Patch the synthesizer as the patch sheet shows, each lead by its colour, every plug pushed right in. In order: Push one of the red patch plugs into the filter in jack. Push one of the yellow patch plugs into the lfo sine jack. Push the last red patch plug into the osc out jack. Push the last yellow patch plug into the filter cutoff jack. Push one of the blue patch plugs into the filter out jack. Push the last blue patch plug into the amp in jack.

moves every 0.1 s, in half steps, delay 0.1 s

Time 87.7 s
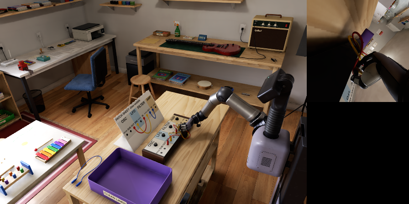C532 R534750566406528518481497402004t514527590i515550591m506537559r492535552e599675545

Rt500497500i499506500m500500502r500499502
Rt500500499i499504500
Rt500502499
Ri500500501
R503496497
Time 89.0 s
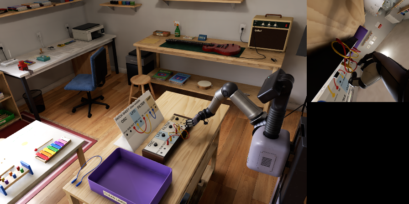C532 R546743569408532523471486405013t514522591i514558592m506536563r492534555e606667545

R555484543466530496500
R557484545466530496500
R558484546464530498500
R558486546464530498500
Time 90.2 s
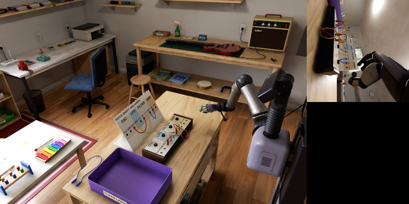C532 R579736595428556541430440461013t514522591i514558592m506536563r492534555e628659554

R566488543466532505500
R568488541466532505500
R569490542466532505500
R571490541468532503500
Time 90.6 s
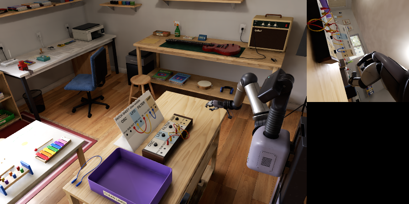C532 R591735602435563542427433489013t514522591i514558592m506536563r492534555e635658554

R572492539468532503500
R573492538468534506500
R573494538468534506500e500496497
R575492536468534506500e495496496
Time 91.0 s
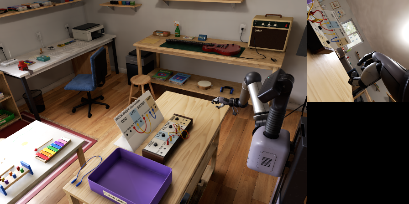C532 R605734610441570541430431518013t514522591i514558592m506536563r492534555e640656554

R573492535468534503500
R574492534468534503500e501496496
R577492533469534505500e490502499
R577492531469534505500e489502501
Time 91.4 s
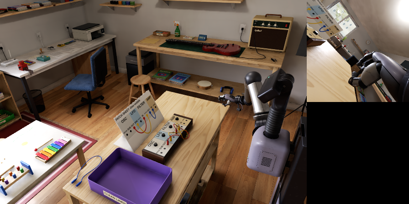C532 R619733616447576537439436546013t514522591i514558592m506536563r492534555e639655553

R576492529469534505500
R577492528469536505500
R578490526469536505500
R578490523469536505500
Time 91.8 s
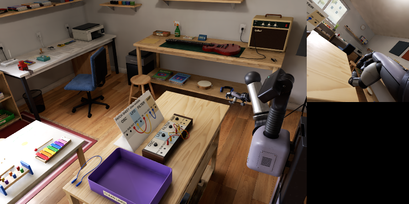C532 R633732622452582532453445569013t514522591i514558592m506536563r492534555e639655553

R578490521469536505500
R576492519470536503500
R576492516472536505500
R575492515473534503500
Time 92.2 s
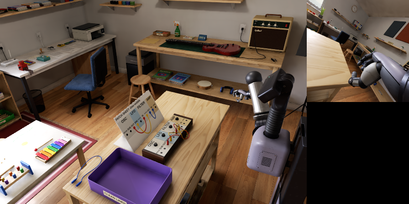C532 R647731626456586526472459587013t514522591i514558592m506536563r492534555e640654552

R574494512472536502500
R573494511472536502500
R574496509473536500500
R574496507474538499500
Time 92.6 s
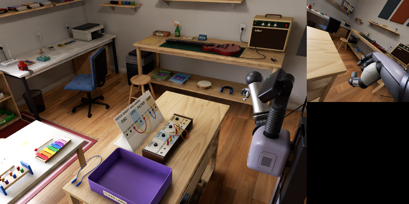C532 R661730628459589520494475597013t514522591i514558592m506536563r492534555e641655553

R575496505474538499500
R574496504476538497500
R571498504476536497500
R560500502479532497500
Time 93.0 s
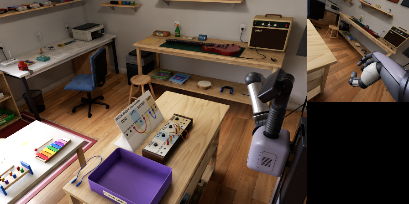C532 R675730629464592514516491598013t514522591i514558592m506536563r492534555e640657555

R544500501484524497500
R525498498490514496500
hold
R503498497498502499500
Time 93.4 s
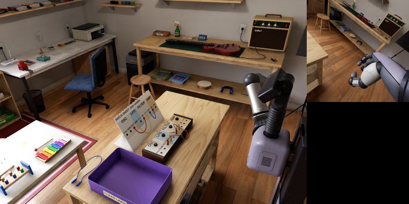C532 R683730629467594510529500596013t514522591i514558592m506536563r492534555e640660558

hold
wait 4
R497500500
hold
hold
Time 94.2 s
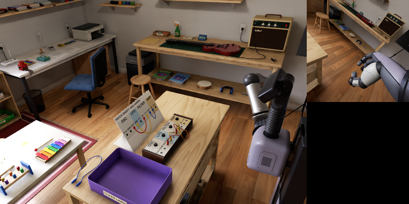C532 R683730629468594510530500595013t514522591i514558592m506536563r492534555e639661558

hold
hold
B501501505
B504503513
B506505522
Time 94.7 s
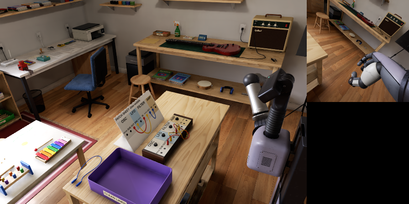C532 R682730629468594510529500596013t514522591i514558592m506536563r492534555e639661558

B509506531
B511508540
B513510548
B514512556
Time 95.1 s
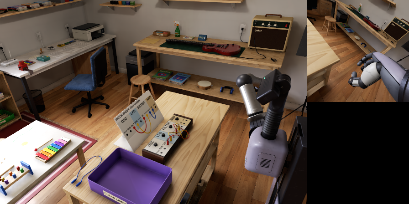C532 R662730631467594507521500598013t514522591i514558592m506536563r492534555e626661556

B516513562
B518515568
R497498497 B519516572
B520517576
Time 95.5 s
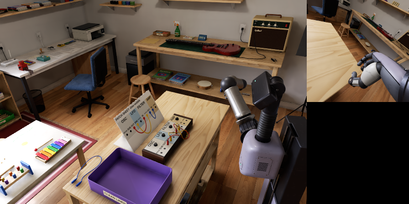C532 R622730629466594501502500600013t514522591i514558592m506536563r492534555e600661548

B521517579
B521518581
B521518582
B521518581
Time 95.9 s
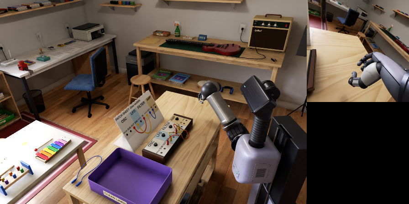C532 R572730615467594493479500598013t514522591i514558592m506536563r492534555e569661532

B520517579
B520516576
B519516573
B518515568
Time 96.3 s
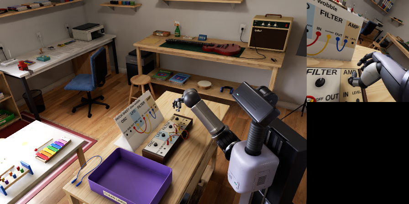C532 R526730589470594485456500590013t514522591i514558592m506536563r492534555e544661508

B516513563
B515512556
B513510549
B511509541
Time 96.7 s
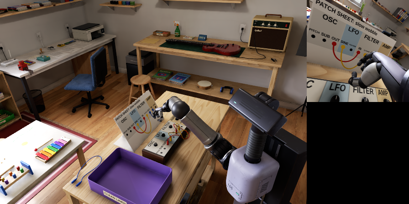C532 R494730561473594480440500580013t514522591i514558592m506536563r492534555e527661485

B508507532
B506505523
B504502514
B502500507
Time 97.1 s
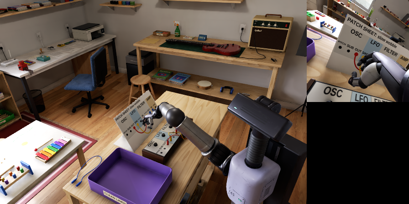C532 R480730544475594477432500573013t514522591i514558592m506536563r492534555e521661471

B504498510
B510496523
B517493539
B523491553
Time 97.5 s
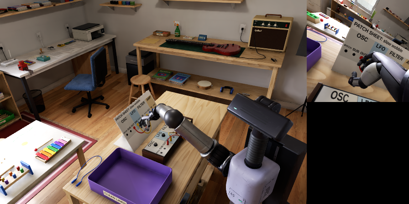C532 R474730539476594476429500570013t514522591i514558592m506536563r492534555e517661467

B527490563
B529489568
B530488570
B529489569
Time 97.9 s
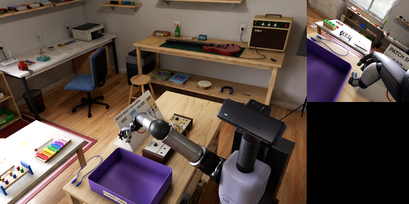C532 R444730509481594472417500556013t514522591i514558592m506536563r492534555e500661447

B527490563
B523491554
B517493541
B511496527
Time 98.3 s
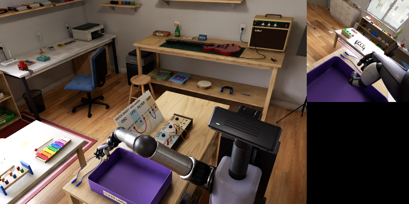C532 R420730472487594469408500539013t514522591i514558592m506536563r492534555e487661422

hold
hold
hold
hold
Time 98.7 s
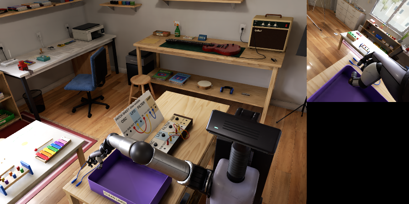C532 R416730463488594469406500535013t514522591i514558592m506536563r492534555e484661416

hold
hold
hold
R503498500
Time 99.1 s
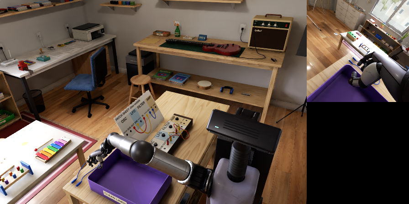C532 R416730463488594468406500535013t514522591i514558592m506536563r492534555e484661416

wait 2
R491502495496500502500
R478508491492500506500
R451518486484502510500
R427528483477504514500
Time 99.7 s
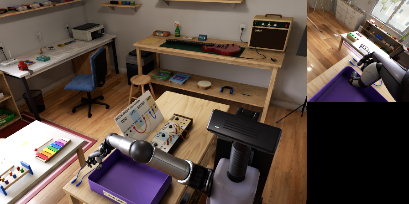C532 R413731462486593465406499535013t514522591i514558592m506536563r492534555e484661417

R405536483475504516500
R396538488480502517500
R401544501488500514500
R415550515495498509500
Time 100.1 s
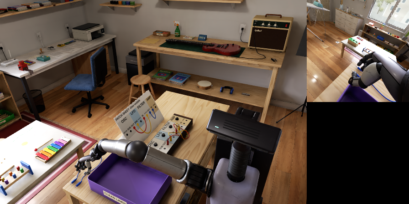C532 R396738460478586453407496537013t514522591i514558592m506536563r492534555e478669426

R446560535504494501500
R476566551515490495500
R505566561525488487500
R522560557526488483500
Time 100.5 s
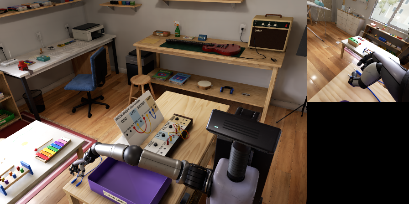C532 R387749466481588456405495532013t514522591i514558592m506536563r492534555e473684436

R524544542522490484500
R519530527516494490500
R512514513
R507506504504498498500
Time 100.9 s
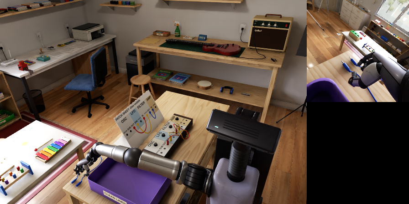C532 R390757474491594466404500527013t514522591i514558592m506536563r492534555e472692440

hold
R501498498
hold
hold
R494508492499500502500
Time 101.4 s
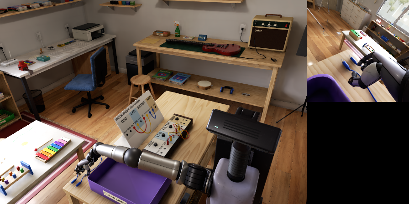C532 R391758475491594467403500526013t514522591i514558592m506536563r492534555e472692440

R483520483
R473536473496498502500
R470544471
R476544476496498502500
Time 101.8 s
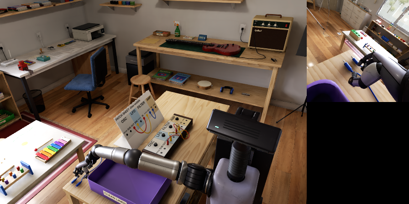C532 R388761472491594466403500525013t514522591i514558592m506536563r492534555e472696442

R486536485
R495524493
R501514496
R503506497
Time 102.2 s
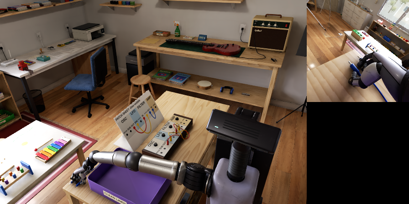C532 R384769469491593464403500525013t514522591i514557592m506536563r492534555e472704446

R504504498
hold
hold
hold
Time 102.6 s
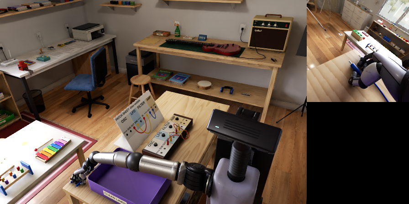C532 R384769469490593464403499525013t515522590i514557591m506536563r492534555e473705446

Rt500504500i501495500
hold
hold
Ri500495500
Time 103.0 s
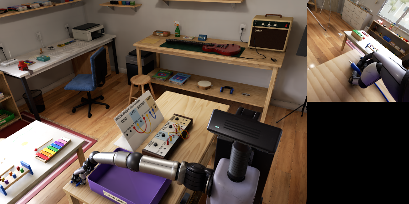C532 R384769469491593464403500525008t515524590i515553591m506536563r492534555e473705446

Rt499502500
Rt499502500i500496500
Rt499503500i500496500
Rt500503499i501497498m500500499
